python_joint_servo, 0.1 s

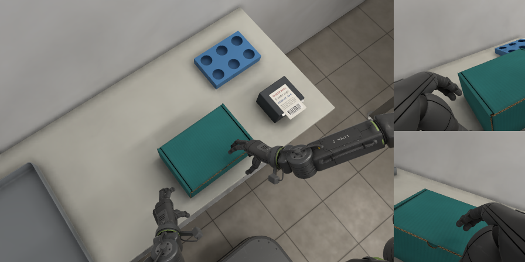R joints 85 61 -116 127 14 -40 115, 468 -128 156, 10 47 -87, 99 -1 11, 68, tips 12 0 105, 20 80 106, 5 82 105, -8 34 56, -18 33 50. L joints 88 54 -117 125 16 -40 117, 477 96 162, 8 -48 -87, -99 4 -11, 72, tips 13 4 104, 20 -80 105, 6 -81 105, -8 -33 55, -18 -33 50. Torso joints 861. Base. Camera 349 131 1139, 26 -20 -94, -59 -80 1
right.servo_j([1.481, 1.062, -2.020, 2.224, 0.242, -0.702, 2.007])
right.gripper.move(0.068)
right.move_thumb(0.012, 0.000, 0.105)
right.move_index(0.020, 0.080, 0.106)
right.move_middle(0.005, 0.082, 0.105)
right.move_ring(-0.008, 0.034, 0.056)
right.move_little(-0.018, 0.033, 0.050)
left.servo_j([1.539, 0.942, -2.050, 2.184, 0.279, -0.705, 2.036])
left.gripper.move(0.072)
left.move_thumb(0.013, 0.004, 0.104)
left.move_index(0.020, -0.080, 0.105)
left.move_middle(0.006, -0.081, 0.105)
left.move_ring(-0.008, -0.033, 0.055)
left.move_little(-0.018, -0.033, 0.050)
torso.move(0.861)
base.move(0.000, 0.000, 0.000)

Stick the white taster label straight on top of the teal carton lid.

right.servo_j([1.380, 1.223, -2.006, 2.244, -0.032, -0.711, 2.015])
right.gripper.move(0.050)
right.move_thumb(0.012, 0.010, 0.105)
right.move_index(0.020, 0.070, 0.106)
right.move_middle(0.005, 0.070, 0.105)
right.move_ring(-0.009, 0.034, 0.055)
right.move_little(-0.017, 0.033, 0.049)
left.servo_j([1.567, 0.901, -2.070, 2.098, 0.230, -0.594, 1.920])
left.gripper.move(0.054)
left.move_thumb(0.013, -0.003, 0.105)
left.move_index(0.020, -0.067, 0.105)
left.move_middle(0.006, -0.068, 0.105)
